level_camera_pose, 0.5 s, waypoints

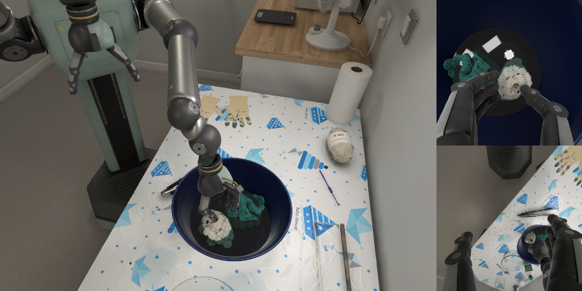R -280 397 620, 0 100 0, 87 0 50, 126, tips 0 -75 145, 23 74 147, 0 74 147, -23 74 147. L 8 702 442, 16 97 -20, -73 -2 -69, 37, tips 0 28 145, 23 -26 147, 0 -26 147, -23 -26 147. Camera 805, 0 71 70, 100 0 0
R430599405500600500587500550126t500500500i500500500m500500500r500500500 L502676360516597480427498431037t500500500i500500500m500500500r500500500

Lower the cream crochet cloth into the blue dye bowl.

L501677359516597480427498431021t500492500i500509500m500509500r500509500
